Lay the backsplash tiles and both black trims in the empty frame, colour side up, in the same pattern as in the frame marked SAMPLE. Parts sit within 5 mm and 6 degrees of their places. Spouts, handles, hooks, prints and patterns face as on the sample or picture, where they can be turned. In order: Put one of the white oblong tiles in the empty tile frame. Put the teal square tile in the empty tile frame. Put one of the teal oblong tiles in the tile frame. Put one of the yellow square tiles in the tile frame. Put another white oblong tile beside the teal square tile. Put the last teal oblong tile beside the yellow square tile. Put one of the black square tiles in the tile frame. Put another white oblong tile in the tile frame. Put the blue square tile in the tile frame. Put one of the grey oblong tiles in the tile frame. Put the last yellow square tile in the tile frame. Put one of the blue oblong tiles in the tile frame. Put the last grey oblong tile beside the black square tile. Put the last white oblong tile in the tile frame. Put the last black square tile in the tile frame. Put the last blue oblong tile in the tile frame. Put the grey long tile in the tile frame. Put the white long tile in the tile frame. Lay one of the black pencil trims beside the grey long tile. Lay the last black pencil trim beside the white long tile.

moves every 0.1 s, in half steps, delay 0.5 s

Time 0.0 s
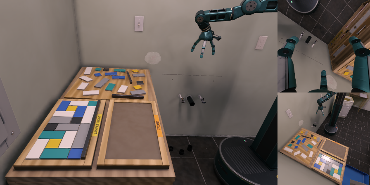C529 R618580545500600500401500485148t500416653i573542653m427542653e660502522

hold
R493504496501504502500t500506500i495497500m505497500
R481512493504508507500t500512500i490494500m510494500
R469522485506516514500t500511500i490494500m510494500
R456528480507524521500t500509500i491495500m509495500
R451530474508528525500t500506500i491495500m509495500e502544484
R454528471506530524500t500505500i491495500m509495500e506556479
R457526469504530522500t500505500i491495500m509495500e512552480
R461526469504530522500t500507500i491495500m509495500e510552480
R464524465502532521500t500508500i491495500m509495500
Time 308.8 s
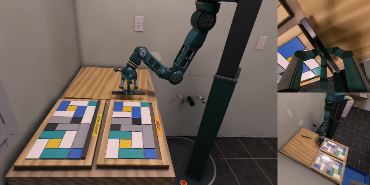C529 R493624472500600500582500558018t500484651i517510652m487508651e562603492

R532498420498460499500
R532498420500460500500
R532498420500460500500
R532500420498460499500
R532500420499460498500
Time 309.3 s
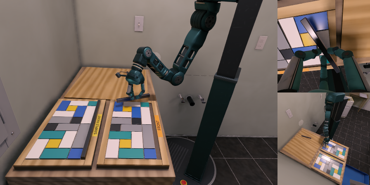C529 R502621451500600501556499583018t500484651i517510652m487508651e561602486

R532498422498460499500
R532498422500460500500
R532500420498460499500
R532500420498460499500
R532500422498460499500
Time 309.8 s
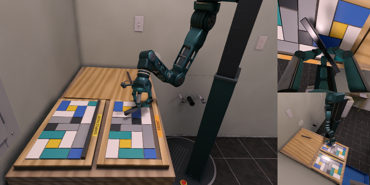C529 R511621431500600501524500597018t500484651i517510652m487508651e560601479

R532498422500460500500
R532500420500460500500
R532504420498458499500
R529506423498460499500
R526508437498468499500
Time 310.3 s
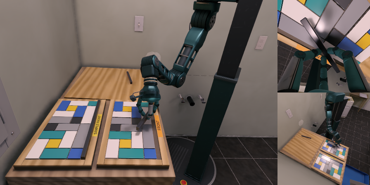C529 R519621410500600501488499599018t500484651i517510652m487508651e558597469

R519508453500478500500
R511506476498488499500
hold
hold
hold
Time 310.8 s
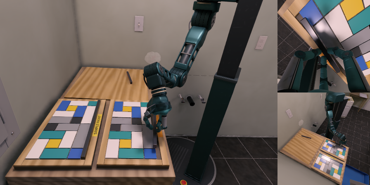C529 R527622390500600501454499589018t500484651i517510652m487508651e557590456

hold
hold
R498504501
R496510501500502500500
R496514501
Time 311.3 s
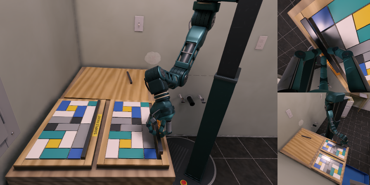C529 R530623386500600500447500585018t500484651i517510652m487508651e557587452

R498514499
R500516500
R500514500
R500510500
R498504501
R498504501
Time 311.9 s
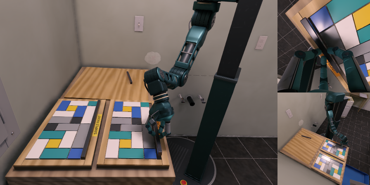C529 R529625386500600500448500586018t500484651i517510652m487508651e556587452

R500504500
R502506499
R503506497
Rt500501499i494497497m502499498
R501500498t500496500i499499499m497502500
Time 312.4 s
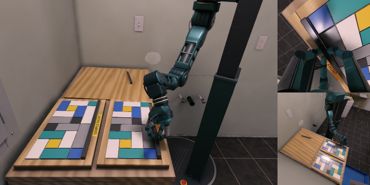C529 R529628386500600500448500586018t500484651i517510652m487508651e557588453

Rt500493501i502501500m494504501
Rt500493502i503501500m493504502
Rt500495501
Rt500498501m498501501
hold
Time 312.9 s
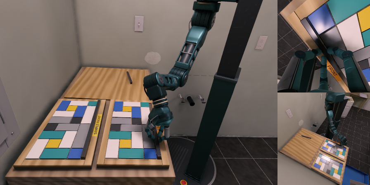C529 R529630385500600500448500586018t500484651i518510653m487508651e557588453

Rt500501500
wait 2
R500494500
R500486500
R500474500
R498468506500502500500t500497500i502501500m498501500
R494472529500510500500
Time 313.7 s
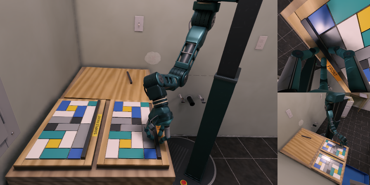C529 R529630385500600500448500586030t500477653i520512653m480512653e557588453

R487480561500518500500i502501500m498501500
R483490591500528500500
R477494608500536500500
R477498616502538501500
R476498618502538499500
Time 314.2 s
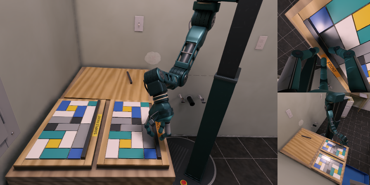C529 R528624386500600500449500586032t500476653i521512653m479512653e556587452

R477500616502538499500
R475500615502538501500
R475500615502538501500
R477500616502538501500
R477500616502538501500
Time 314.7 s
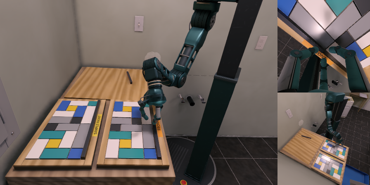C529 R523622411500600499475501597035t500474653i523513653m478513653e559596467

R477500616502538501500
R477500616502538501500
R475500615502536501500
R474500617502536501500
R475500615502538499500
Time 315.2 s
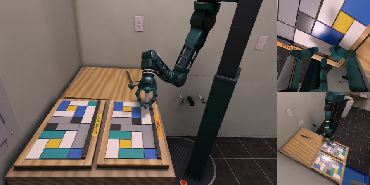C529 R516622440500600499509501600035t500474653i523513653m478513653e564603483

R477502616502538499500
R475500615502538501500
R475500615502538501500
R475500615502538501500
R475500615502538501500
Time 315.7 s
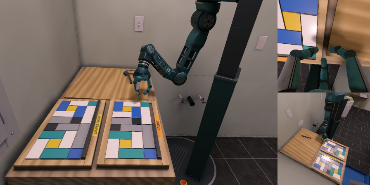C529 R510622470500600500541501591035t500474653i523513653m478513653e568605493

R475500615502538501500
R474500617502538501500
R477500616502538501500
R475500615502538501500
R475500615502536501500
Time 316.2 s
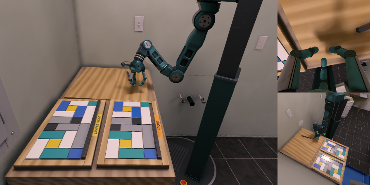C529 R503622500500600500569500572035t500474653i523513653m478513653e567605501

R477504616502536501500
R478508610502536501500
R481514592502530501500
R486514565502522501500
R493510533502512501500
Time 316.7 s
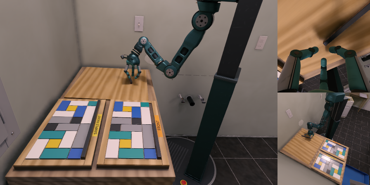C529 R496622529500600500589500545035t500474653i523513653m478513653e561602511

hold
hold
hold
hold
R502518501
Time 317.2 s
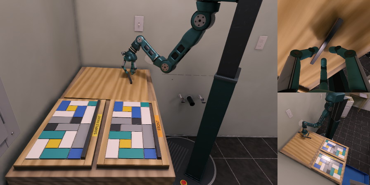C529 R491625552501600500598499521035t500474653i523513653m478513653e556597521

R504534499498500499500
R504538499
R500528500
R500520500
R500514500
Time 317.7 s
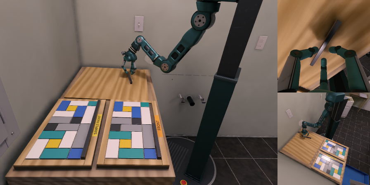C529 R491625553500600501598500521035t500474653i523513653m478513653e556597521

hold
hold
hold
Rt500506500i495497500m506497500
Rt500512500i490494500m510494500
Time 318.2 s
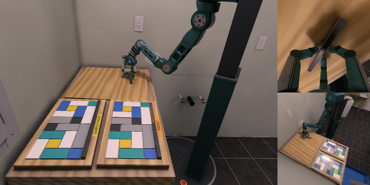C529 R492633553500600500598500520035t500474653i523513653m478513653e558599520

Rt500507500i494497500m506497500
Rt500503498i495497497m505497497
Rt500505496i494496495m507496495
hold
Rt500509497i495497498m506496498
Rm504497498
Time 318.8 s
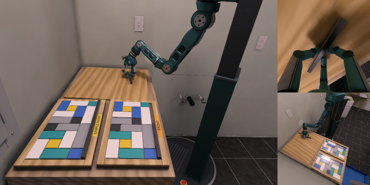C529 R492633553500600500598500520026t500479653i519511653m482511653e558599520

Ri497497500m504497499
Rt500508497i497497499m504497498
hold
Ri497497498m504496498
Ri497496499m504496498
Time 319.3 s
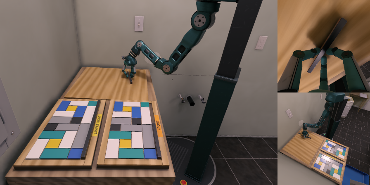C529 R492633553500600500598500520018t500480652i514508650m486508651e558599520

Ri497496499m504496498
Ri497496499m503495498
R500496500i498496498m503495498
R500490500i498496498m503495498
R500480500i498496498m503495498
R500470500i498496498m503495498
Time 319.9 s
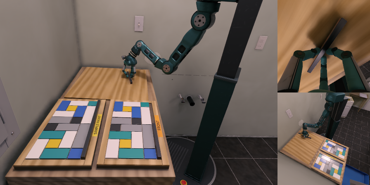C529 R492633553500600500598500520018t500480653i514508651m486508652e558599520

R498466499504496501500i498496498m503495498
R494468498510488501500i498496498m502495498
R488472497516478500500t500509496i499495499m502495498
R485470496521472500500i499495499m502495498
R483468495523468500500i499495499m502495498
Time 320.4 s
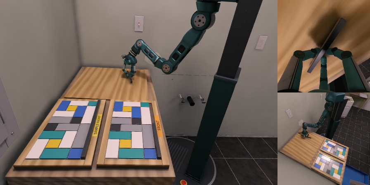C529 R492631553500600500598500520018t500480653i514508651m486508652e558599520

R483466495525468501500i499495498m502494498
R481468495525468501500i499495498m502495498
R479470492525468501500i499495499m502495498
R478474490524466502500i499495499m502495498
R478476490524466502500i499495499m502495498
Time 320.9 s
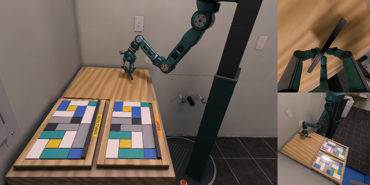C529 R489623552499599512593497536018t500480653i514508651m486508651e555597520

R478478490522468502500i499495499m502495499
R476478489522468502500i499495499m502495499
R475480487522468502500i499495499m502495499
R476484483525466501500i499495499m502494498
R474486480525466501500i499495499m502494498
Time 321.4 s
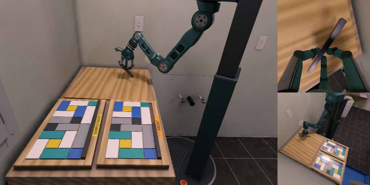C529 R484615551490594532579488560018t500480653i514508651m486508651e551596518

R474488480524466502500i499495499m502494498
R475490479522468502500i499495498m502495498
R473492476522468502500i499495498m502495498
R474492474522466502500i499495498m502495498
R474492472522466502500i499495499m502495498
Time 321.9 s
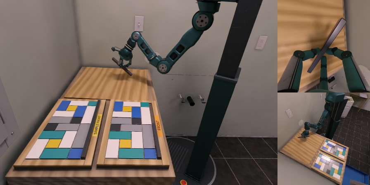C529 R477610548477586547559474576018t500480653i514508652m486508652e549596515

R475492470522466502500i499495499m502495498
R474492468522466502500i499495499m502495498
R475490464522466502500i499495499m502495498
R477490465522466502500i499495499m502495499
R477490463522466502500i499495499m502495499
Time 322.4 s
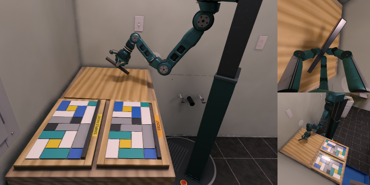C529 R470608542461575554536459584018t500480653i514508651m486508652e549597510

R478490461522466504500i499495498m502495498
R479490457522466504500i499495499m502494498
R481492455522466502500i499495499m502494498
R484492454522466502500i499495499m502495498
R484492452522466502500i499495498m502495498
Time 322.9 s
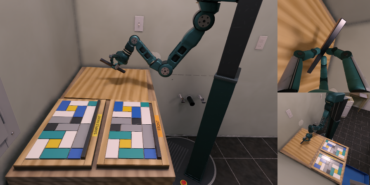C529 R463605534443563553512442581018t500480653i514508652m486508652e550598506

R485492450522466502500i499495498m502495498
R485492450522466502500i499495498m502495498
R487492449520466501500i499495499m502495498
R490492447520466501500i499495499m502495498
R492494446522464502500i499495499m502495498
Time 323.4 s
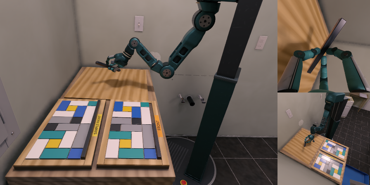C529 R457603522426551544490427568018t500480653i514508652m486508652e551599502

R494494445522464504500i499495499m502495499
R497494443520466503500i499495499m502495499
R499494442520466501500i499495499m502495499
R499496442522466502500i499495499m502494498
R501496442522464502500i499495499m502494498
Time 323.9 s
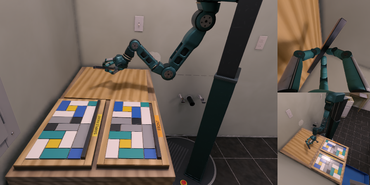C529 R454601508414543529474416547018t500480653i514508651m486508651e552599499

R505496443522466504500i499495498m502494498
R508496442520466503500i499495498m502495498
R510498441520466501500i499495498m502495498
R511498443522466502500i499495499m502495498
R514500442522464502500i499495499m502495498
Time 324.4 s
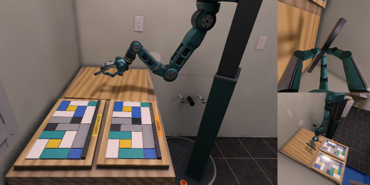C529 R453600493407537509466408521018t500480653i514508652m486508652e554600495

R515500444522464502500i499495499m502495498
R517500445520466501500i499495499m502495498
R519502445520466503500i499495499m502495498
R521502446522466504500i499495498m502495498
R526502445522466504500i499495498m501495498
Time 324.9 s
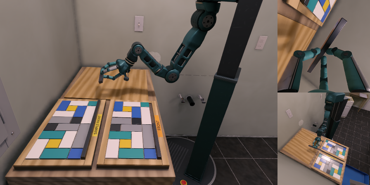C529 R456599477407535487466406492018t500480653i514508651m486508652e556601492

R526502449522466502500i499495498m501495498
R528504450520464501500i499495499m502495498
R530504452520464501500i499495499m502495499
R532504453522466502500i499495499m502495499
R533504455522466502500i499495499m502495499
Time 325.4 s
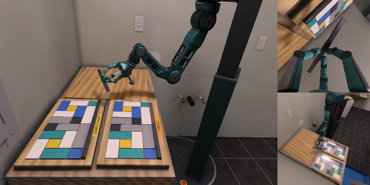C529 R461600463414537466475410465018t500480653i514508651m486508652e557601489

R534506458522466504500i499495499m502495498
R536506460522466504500i499495499m502495498
R538506461522466502500i499495499m502494498
R539506463520466501500i499495499m502495498
R539506465520466501500i499495498m502495498
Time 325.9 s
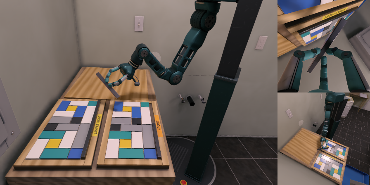C529 R469601449426544449491419442018t500480653i514508651m486508652e559602487

R540508469522466502500i499495498m502495498
R541506472522466504500i499495498m501495498
R542506474522466504500i499495499m502495498
R542506476522466502500i499495499m502495498
R541506478522466502500i499495499m502495499
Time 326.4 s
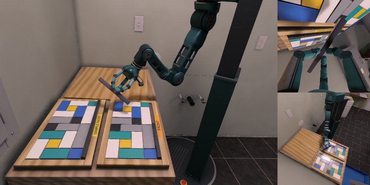C529 R479603439443554438513431429018t500480653i514508652m486508652e560602484

R541508480522466502500i499495499m502495499
R542508483522466502500i499495499m502495499
R542506484522466502500i499495499m502494498
R541504488522466504500i499495499m502494498
R540504490522466504500i499495499m502494498
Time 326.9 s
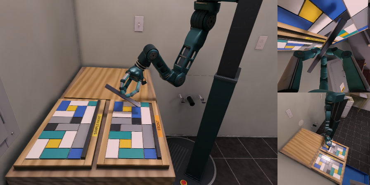C529 R490605432461565435537447424018t500480653i514508651m486508651e562602482

R541506493522466502500i499495499m502495498
R540508497524468502500i499495498m502495498
R540508498524468502500i499495498m502495498
R537508500524466504500i499495498m502495498
R537510502522466504500i499495499m502495498
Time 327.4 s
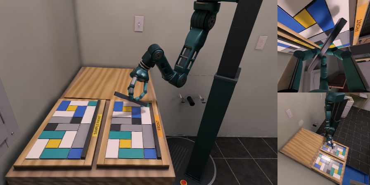C529 R501608429478577440561463430018t500480653i514508652m486508652e564602479

R536512504522466502500i499495499m502495498
R528510504518474501500i499495499m502495498
Ri499495499m502495498
Ri499495499m502495498
R499500502500500500500i499495499m502495498
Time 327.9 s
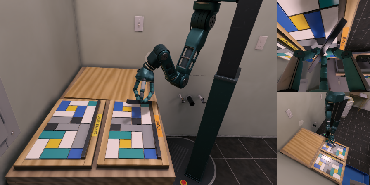C529 R512610428491588453581479445018t500480653i514508651m486508652e566602477

Ri499495499m502495498
Ri499495498m502495498
R508502502506494502500i499495498m502495498
R520510503514480502500i499495499m502495499
R529516506522470504500i499495499m502495498
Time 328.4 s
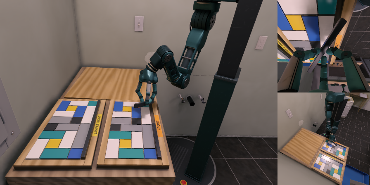C529 R516612429497592462588485455018t500480653i514508652m486508652e568602476

R530518510524468504500i499495499m502495498
R530518512524468504500i499495499m502494498
R527520514524468502500i499495499m502495499
R525524513524466502500i499495499m501495499
R523526515524466504500i499495498m502495498
R521524514522472504500i499495499m502494498
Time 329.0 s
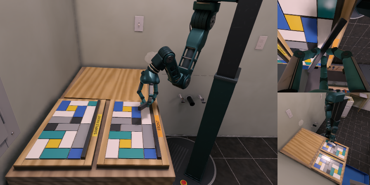C529 R520614430499595469593490465018t500480653i514508651m486508652e570603476

R518520511518478503500i499495499m502494498
R509512507510486503500i499495499m502495498
R503506503504494501500i499495498m502495498
Ri499495498m502495498
Ri499495498m502495498
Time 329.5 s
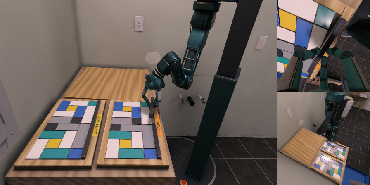C529 R526620434501600491600498492018t500480653i514508652m486508652e575604478

R500498500500500500500i499495499m502495498
R498502501i499495499m502495498
R494508500i499495499m502495498
R494514500502500501500i499495499m502495498
R496516499i499495499m502495499
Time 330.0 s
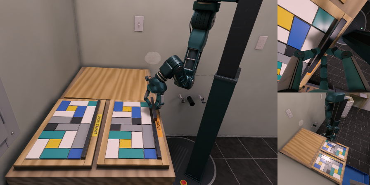C529 R529623436500600500600500503018t500480653i514508651m486508652e577605480

R500514500i499495499m502495499
R500514500i499495498m502495498
R501512498i499495499m502494498
R497508495i499495499m502494498
R497504495i499495499m502495498
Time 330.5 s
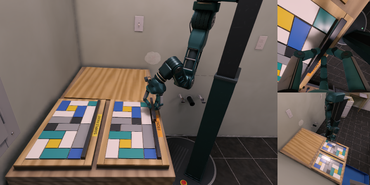C529 R528625436500600500600500503018t500480653i514508651m486508651e577605480

R497504497i499495498m502495498
R500506500i499495498m502495498
Ri499495498m501495498
R502504501t500505498i499497499m501497499
Rt500499500i500500501m501500500
